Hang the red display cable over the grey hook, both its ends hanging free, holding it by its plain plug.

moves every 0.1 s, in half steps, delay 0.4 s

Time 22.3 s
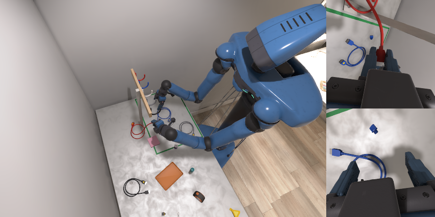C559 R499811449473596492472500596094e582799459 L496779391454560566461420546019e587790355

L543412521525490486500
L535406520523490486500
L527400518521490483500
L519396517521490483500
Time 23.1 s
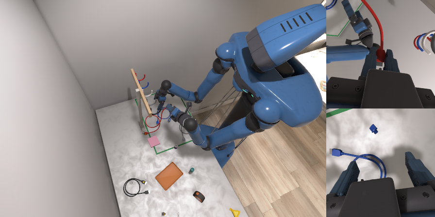C559 R499811449472596492472500596094e582799459 L518741401453543577437422505019e582786356

L483392511517496481500
L483392513517496481500
L481394513517496479500
L479396513515498479500
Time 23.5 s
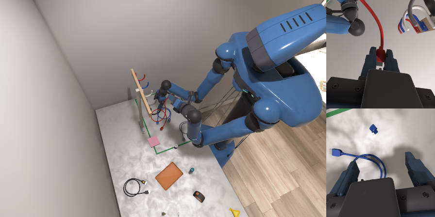C559 R499811449472596492472500596094e582799459 L519717404453537580428432489019e566773357

L479406513513496481500
L479416511513496481500
L481428509511496485500
L483438507509496489500
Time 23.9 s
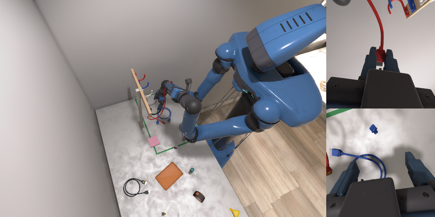C559 R499812449472596492472500596094e582799459 L514693406457533584418446479019e552752357

L485446509509498493500
L485448509506498494500
L485452507504498496500
L485458507
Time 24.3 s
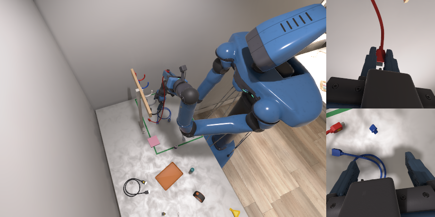C559 R499812449472596492472500596094e582799459 L510674409460532586412461473019e545735358

L490470505502500498500
L494480504
L496490502502498500500
L500496500
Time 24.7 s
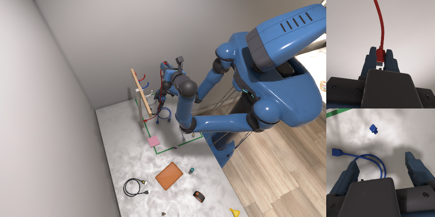C559 R499812449472596492472500596094e582799459 L506663411460530587410467470019e543724359

hold
hold
hold
hold
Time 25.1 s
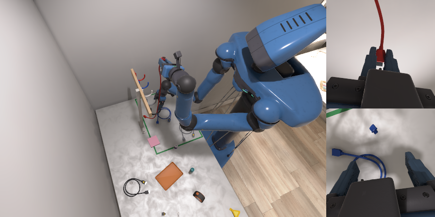C559 R499812449473596492472500596094e582799459 L504658412460529587410469469019e542719360

hold
hold
hold
hold
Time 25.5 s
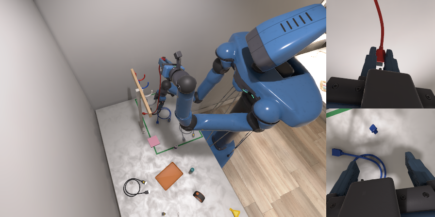C559 R499811449473596492472500596094e582799459 L504658412460529587410469469019e542720360

hold
hold
hold
hold
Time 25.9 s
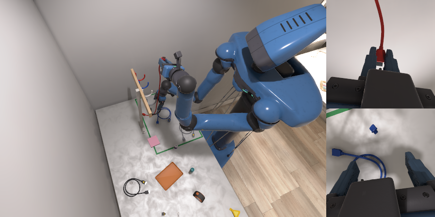C559 R499811449473596492472500596094e582799459 L504658412460529587410469469019e542720360

hold
hold
hold
hold
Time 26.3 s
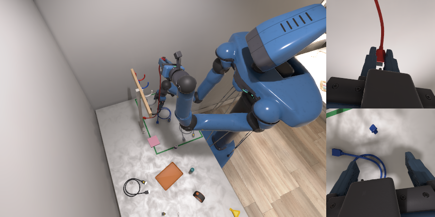C559 R499811449473596492472500596094e582799459 L504658412460529587410469469019e542720360

hold
hold
hold
hold
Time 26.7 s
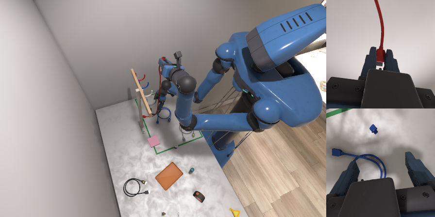C559 R499811449473596492472500596094e582799459 L504658412460529587410469469019e542720360

hold
hold
hold
hold
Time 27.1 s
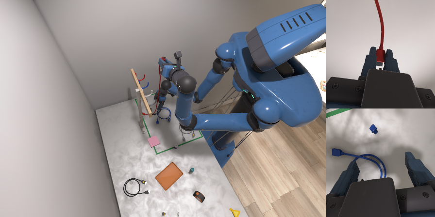C559 R499811449473596492472500596094e582799459 L504658412460529587410469469019e542720360

hold
hold
hold
hold
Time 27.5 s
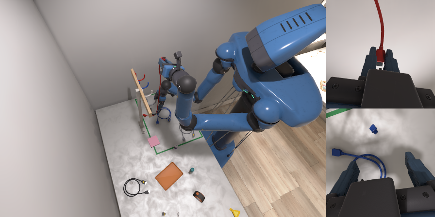C559 R499811449473596492472500596094e582799459 L504658412460529587410469469019e542720360

hold
hold
hold
hold
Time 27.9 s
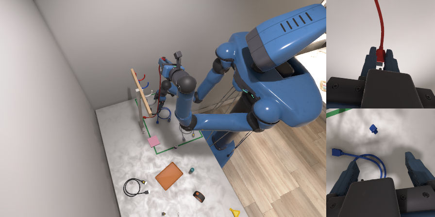C559 R499811449473596492472500596094e582799459 L504658412460529587410469469019e542720360

hold
hold
hold
hold
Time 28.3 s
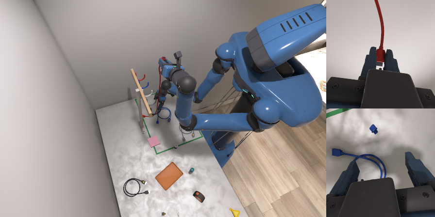C559 R499811449473596492472500596094e582799459 L504658412460529587410469469019e542720360

hold
hold
hold
hold
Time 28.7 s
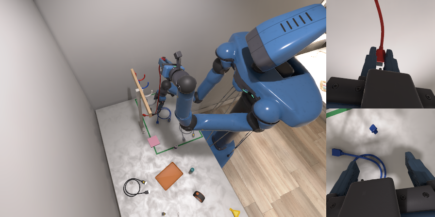C559 R499811449473596492472500596094e582799459 L504658412460529587410469469019e542720360

hold
hold
hold
hold
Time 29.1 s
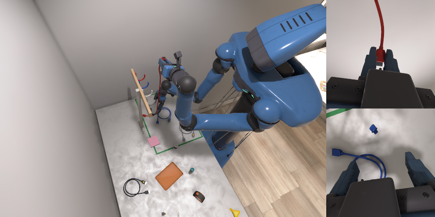C559 R499811449473596492472500596094e582799459 L504658412460529587410469469019e542720360

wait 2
L487498489500500498500
L471498480500500494500
L458500471502498494500
L448500462504496494500
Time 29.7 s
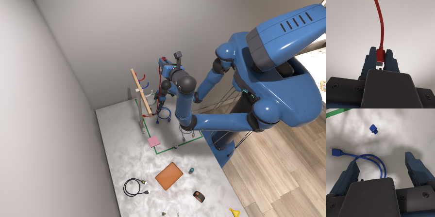C559 R499811449473596492472500596094e582799459 L504658412460529587410469469019e542720360

L451500453506496496500
L466500446506500500500
L490502435504504504500
L515504429501506508500
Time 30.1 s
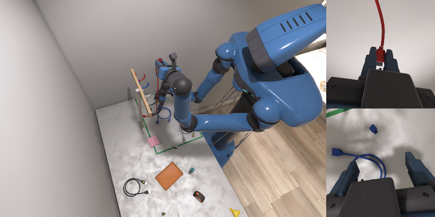C559 R499811449472596492472500596094e582799459 L499658408460530587409472468019e542718357

L535510422499510514500
L551518421499516520500
L565530434500518526500
L570540449500520530500
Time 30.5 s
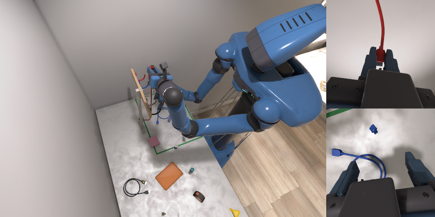C559 R499812449473596492472500596094e582799459 L491659396461527588409473467019e542717347

L571544465498520532500
L570548477498520532500
L565554486498518532500
L563560490498518534500
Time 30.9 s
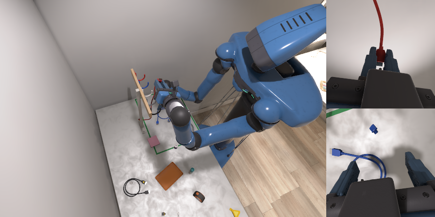C559 R499811449473596492472500596094e582799460 L502663379465521591412460476019e546726332

L562562496498518534500
L560566500498516534500
L558568504498516534500
L554572506496516534500
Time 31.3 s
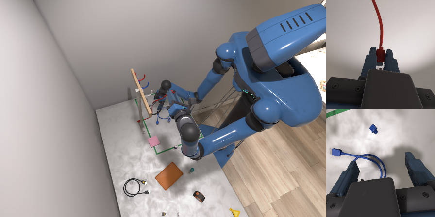C559 R499811449473596492472500596094e582799460 L517674373474515595422439488019e553741325

L548576507496514534500
L541578509498512536500
L536582506498510536500
L530586504496510536500
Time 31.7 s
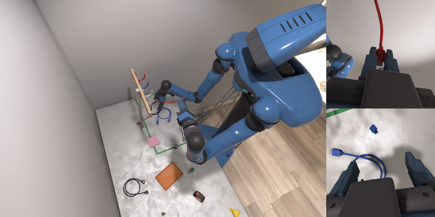C559 R499811449473596492472500596094e582799459 L530688373481511598440420497019e562758325

L524590500496508536500
L518592497498506536500
L510594499498504536500
L504594500498504536500
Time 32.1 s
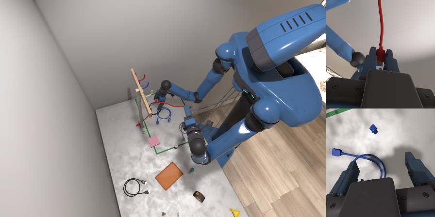C559 R499811449473596492472500596094e582799459 L539706374487509599464407504019e574774329

L500594500496502534500
L494592502496500534500
L490590505498500534500
L483588507498498532500
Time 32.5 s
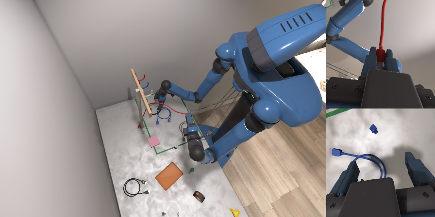C559 R499811449473596492472500596094e582799459 L543726374489508599491401507019e589788336

L477588508496496532500
L471588510496496532500
L465588514496494532500
L459588517494492532500
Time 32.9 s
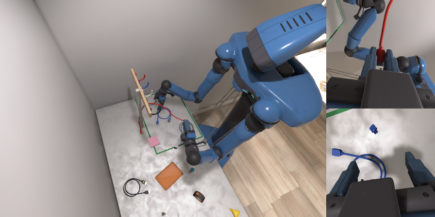C559 R499811449473596492472500596094e582799460 L542747375488507599518402509019e603796343

L448586521492490532500
L440584524492488530500
L432578525492486530500
L424572529490486527500
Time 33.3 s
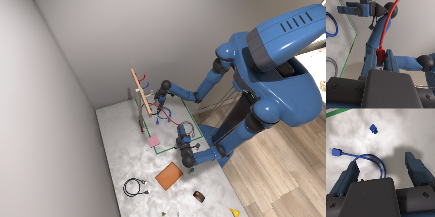C559 R499811449473596492472500596094e582799459 L536767377484506598541409512019e611799348

L416562532488486525500
L414552532489484521500
L420540529489484517500
L432530525489488511500
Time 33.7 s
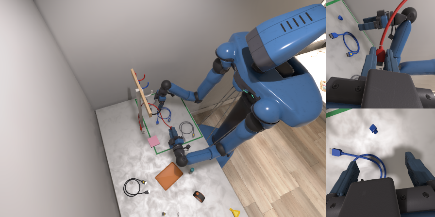C559 R499811449472596492472500596094e582799459 L523786382475506597559422520019e612799350

L449520519491490507500
L465510512494492504500
L484504505496496502500
hold
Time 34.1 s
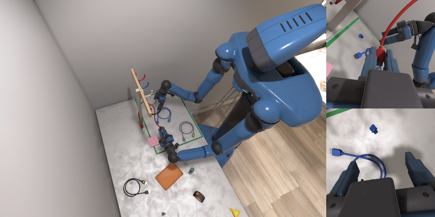C559 R499812449472596492472500596094e582799459 L505798389464508593569435532019e604797351

L498498500
hold
hold
hold
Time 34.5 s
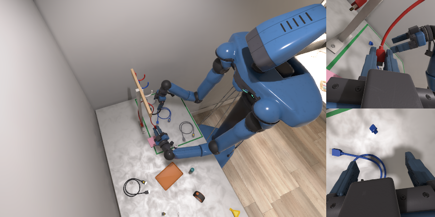C559 R499811449473596492472500596094e582799459 L497802392459511591570440539019e600795352

hold
hold
hold
hold
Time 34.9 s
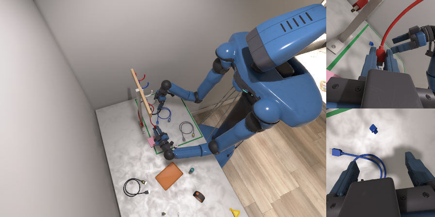C559 R499811449472596492472500596094e582799459 L497802392459511591570440539019e600795352

L519484491505502492500
L541464483509504483500
L560448476512504475500
L572436473514506469500
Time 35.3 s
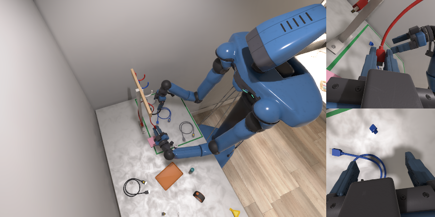C559 R499811449472596492472500596094e582799459 L497801392459511591570440539019e600795352

L574430471514506467500
L572430473512504465500
L568426475512504465500
L564422478514504465500
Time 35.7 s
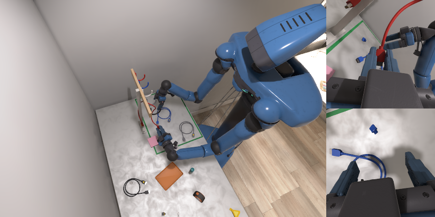C559 R499812449473596492472500596094e582799460 L505794389462511592563430534019e605797351

L555420482512502465500
L549418485510500467500
L539416489510498467500
L530414494512496469500
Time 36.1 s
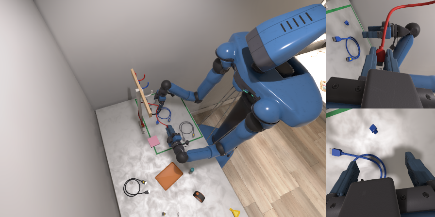C559 R499811449473596492472500596094e582799459 L521779383467511594542413525019e612799351

L524414498512496469500
L518416499510494469500
L512416501510492469500
L510416503512492469500
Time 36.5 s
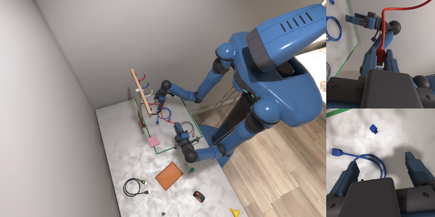C559 R499811449472596492472500596094e582799459 L532761379469512594517403518019e611799349

L508418505512492471500
L506418506510490471500
L503418508512488469500
L499420510512488469500
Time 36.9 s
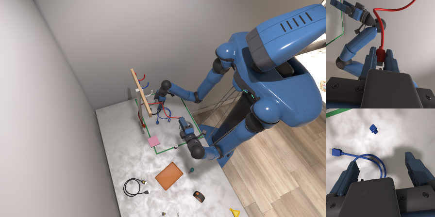C559 R499811449472596492472500596094e582799459 L536742379466512593492401510019e603796344

L495420514514486471500
L491418515514484471500
L487420517516482471500
L483422519516480473500
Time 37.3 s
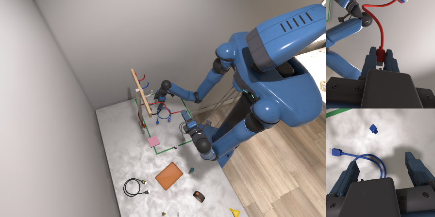C559 R499811449472596492472500596094e582799459 L537724380462512592469405500019e590789339

L479424521516478475500
L476428522518476477500
L476434524519474481500
L474438526519472483500
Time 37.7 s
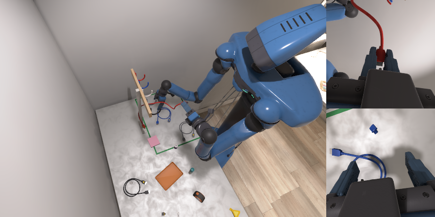C559 R499811449472596492472500596094e582799459 L535706383454512588449415485019e574777336

L474440526519472485500
L474444526521472487500
L472448528521470489500
L472448528521470489500
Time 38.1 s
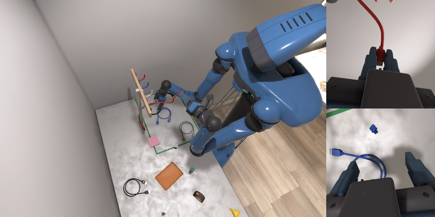C559 R499812449472596492472500596094e582799459 L530690388441510580440429464019e561764340

L470448532521470491500
L468450534520470493500
L468452534521472491500
L468456534519474491500
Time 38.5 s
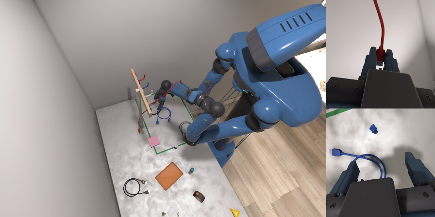C559 R499812449473596492472500596094e582799459 L523677394426505567443443441019e552752354

L470460534515476491500
L470466532511478489500
L474472526507480490500
L479478521505484492500
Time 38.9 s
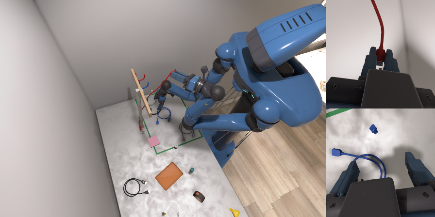C559 R499812449473596492472500596094e582799459 L516666401413501550454458422019e549743375

L483484515502490494500
L489490511500492496500
L496494506
hold
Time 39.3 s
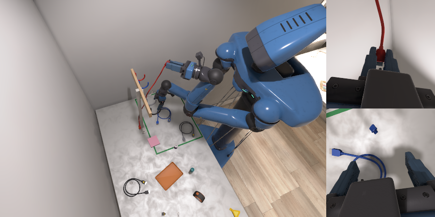C559 R499812449472596492472500596094e582799459 L510658408407505535465469411019e552734392

hold
hold
L500500500
hold
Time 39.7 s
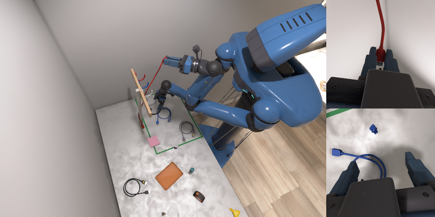C559 R499812449473596492472500596094e582799459 L507656410405508529470472409019e553730398

hold
hold
hold
hold
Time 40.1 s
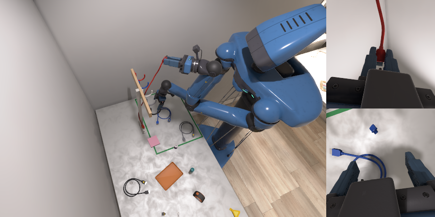C559 R499811449473596492472500596094e582799459 L507656410405507529470471409019e553730398

hold
L508480503502502502500
L516458505502504504500
L523438510502506504500
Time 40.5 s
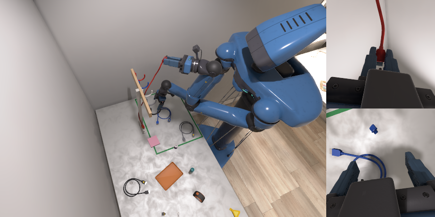C559 R499811449473596492472500596094e582799459 L507656410405507529470471409019e553730398

L527424512502508506500
L531418512504508506500
L531418512504508506500
L529418510502508506500
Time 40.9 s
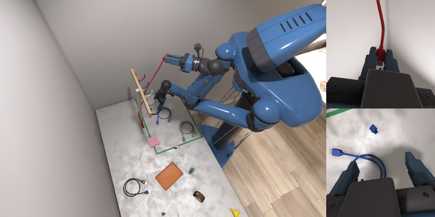C559 R499812449473596492472500596094e582799459 L509651411405506531469472409019e553726399

L529418510501508508500
L531420512503508508500
L529424512504508506500
L524438508502506504500
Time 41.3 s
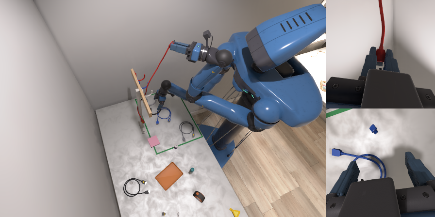C559 R499812449472596492472500596094e582799459 L515634414407502536465472411019e553710401

L516456505502504504500
L508478503
hold
hold
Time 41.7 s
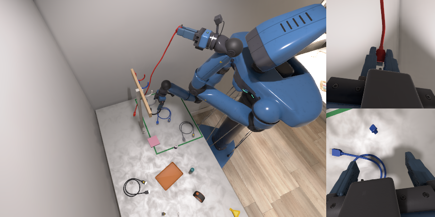C559 R499812449473596492472500596094e582799459 L521617416409497542461472413019e555695403

hold
hold
hold
hold
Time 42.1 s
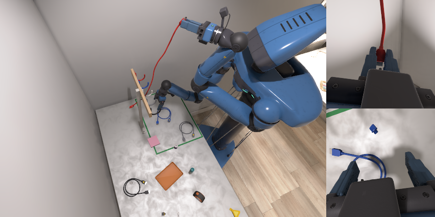C559 R499811449473596492472500596094e582799459 L523611417410495543460472413019e556690403

hold
hold
hold
hold
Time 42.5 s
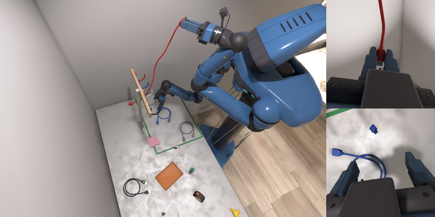C559 R499811449473596492472500596094e582799459 L523611417410495543460472413019e556690403

hold
hold
hold
hold
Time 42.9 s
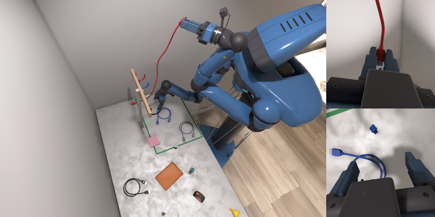C559 R499812449473596492472500596094e582799459 L523611417410495543460472413019e556690403

hold
hold
hold
hold
